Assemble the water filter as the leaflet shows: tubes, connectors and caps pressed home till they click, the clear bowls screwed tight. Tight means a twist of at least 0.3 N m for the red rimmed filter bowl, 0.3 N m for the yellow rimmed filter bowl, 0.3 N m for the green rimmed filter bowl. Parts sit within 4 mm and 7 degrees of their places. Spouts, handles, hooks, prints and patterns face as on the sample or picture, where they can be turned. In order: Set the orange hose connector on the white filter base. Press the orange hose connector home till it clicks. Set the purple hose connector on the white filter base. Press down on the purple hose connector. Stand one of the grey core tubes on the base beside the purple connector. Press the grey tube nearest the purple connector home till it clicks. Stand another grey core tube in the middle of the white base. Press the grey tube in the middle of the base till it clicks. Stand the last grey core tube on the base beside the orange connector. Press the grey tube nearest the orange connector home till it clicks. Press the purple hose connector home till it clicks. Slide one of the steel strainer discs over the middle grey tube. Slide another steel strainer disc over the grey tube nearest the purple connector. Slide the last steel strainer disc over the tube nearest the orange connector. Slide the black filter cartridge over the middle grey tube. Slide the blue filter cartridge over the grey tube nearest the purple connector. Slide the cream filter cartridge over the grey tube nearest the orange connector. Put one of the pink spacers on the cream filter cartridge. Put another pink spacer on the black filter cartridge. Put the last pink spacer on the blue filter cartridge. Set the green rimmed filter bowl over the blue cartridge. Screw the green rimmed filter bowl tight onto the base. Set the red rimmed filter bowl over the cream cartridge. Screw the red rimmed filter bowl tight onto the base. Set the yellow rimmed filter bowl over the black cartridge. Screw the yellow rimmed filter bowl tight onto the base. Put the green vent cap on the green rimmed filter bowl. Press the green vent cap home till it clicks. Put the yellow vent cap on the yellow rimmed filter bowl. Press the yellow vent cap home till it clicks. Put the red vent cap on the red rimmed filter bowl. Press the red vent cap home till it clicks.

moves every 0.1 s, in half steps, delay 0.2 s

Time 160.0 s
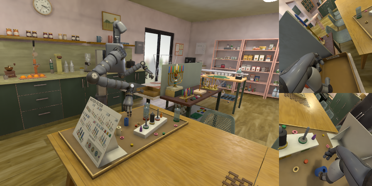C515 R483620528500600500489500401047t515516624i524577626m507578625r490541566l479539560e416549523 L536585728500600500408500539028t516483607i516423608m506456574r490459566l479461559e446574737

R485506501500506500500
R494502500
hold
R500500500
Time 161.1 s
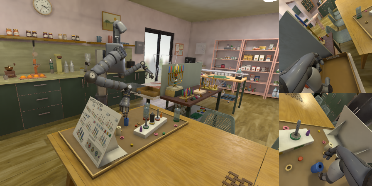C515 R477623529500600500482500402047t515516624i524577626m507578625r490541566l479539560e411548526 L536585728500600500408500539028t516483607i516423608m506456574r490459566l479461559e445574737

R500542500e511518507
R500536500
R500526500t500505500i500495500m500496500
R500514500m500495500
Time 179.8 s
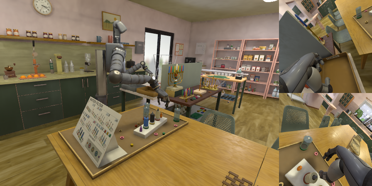C515 R551601539501600501592500461039t515520624i523573626m506574625r490540566l479539559e459543506 L536585728500600500408500539028t516483607i516423608m506456574r490459566l479461559e445574737

R535542490500464500500
R535544490500464500500
R535544490500464500500
R535542490500464500500
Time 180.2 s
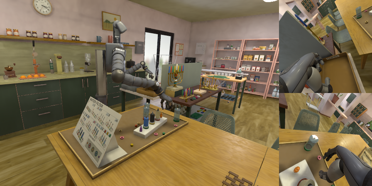C515 R560612537500600501599500490039t515520624i523573626m506574626r490540566l479539559e464542506 L536585728500600500408500539028t516483607i516423608m506456574r490459566l479461559e445574737

R536542489499464498500
R536542489499464498500
R534542488500464500500
R536542487500462500500
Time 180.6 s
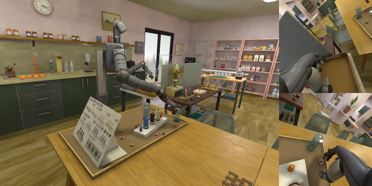C515 R567620535500600500599500513039t515520624i523573626m506574626r490540566l479539559e472542507 L536585728500600500408500539028t516483607i516423608m506456574r490459566l479461559e445574737

R536542489499464498500
R533538492499466498500
R527534492499470498500
R521526494499476498500
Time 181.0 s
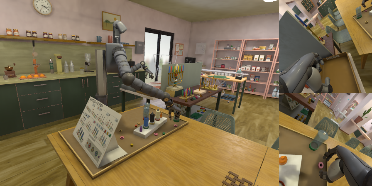C515 R574629532500600501592499539039t515520624i523573626m506574626r490540566l479539559e481547513 L536585728500600500408500539028t516483607i516423608m506456574r490459566l479461559e445574737

R516518496499482498500
R510510498500488500500
R504506499498494501500
hold
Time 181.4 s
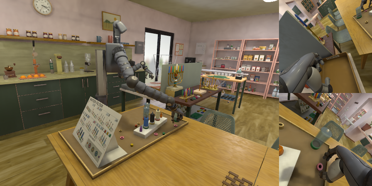C515 R580635531501600501583499555039t515520624i523573626m506574626r490540566l479539559e489554521 L536585728500600500408500539028t516483607i516423608m506456574r490459566l479461559e445574736

hold
hold
R502500499
hold
R500500500
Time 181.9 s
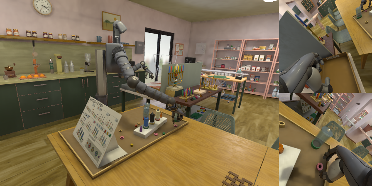C515 R580636531501600500582499557039t515520624i523573626m506574626r490540566l479539559e490555522 L536585728500600500408500539028t516483607i516423608m506456574r490459566l479461559e445574737

hold
hold
hold
R500508500
R500516500
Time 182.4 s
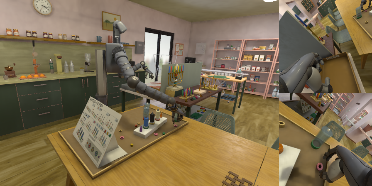C515 R580636531501600500582499557039t515520624i523573626m506574626r490540566l479539559e490555522 L536585728500600500408500539028t516483607i516423608m506456574r490459566l479461559e445574737

R500524500
R500530500502500499500
R498526501
R498518501t500504500i500495500m500495500
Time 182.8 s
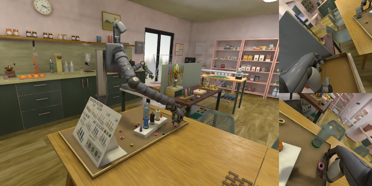C515 R580639531501600500582499557039t515520624i523573626m506574626r490540566l479539559e491556524 L536585728500600500408500539028t516483607i516423608m506456574r490459566l479461559e445574737

R500510500t500505500i500494500
R500506500i500494500m500494500
Rt500504500i500494500m500494500
Rt500504500i500494500m500494500
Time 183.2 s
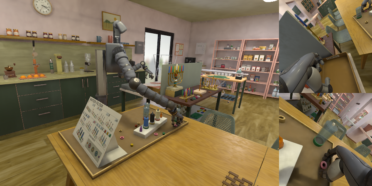C515 R580643531501600501582499557031t515523624i523569626m506569626r490540566l479539559e493558528 L536585728500600500408500539028t516483607i516423608m506456574r490459566l479461559e445574737

Ri500494500m500494500
Rt500505500i500494500m500494500
Rt500502499i500498499m500499499
Rt500507498i500497498m500498498r500500499l500501499
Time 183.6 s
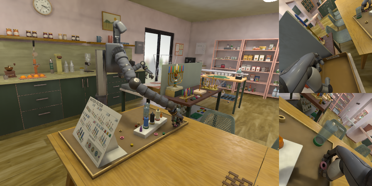C515 R580643531501600501582499557024t515524625i523563626m506564626r490540566l479539559e493558528 L536585728500600500408500539028t516483607i516423608m506456574r490459566l479461559e445574737

R500500500t500511497i499497498m500497497r500500497l501500497
R500488500m500496499
R500472500t501509498i499496499m500496499r500500497l501500497
R497452499r500500497l501500497
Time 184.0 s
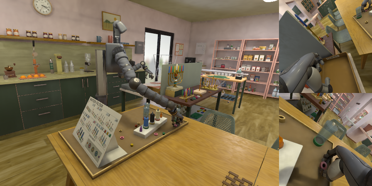C515 R580643531501600501582499557022t515525624i524562625m506563625r490540565l479539558e493558528 L536585728500600500408500539028t516483607i516423608m506456574r490459566l479461559e445574737

R492434501e473460450
R482422504r500500497l500500498
R471418508500502500500
R459422511500504500500r500501497l500501498
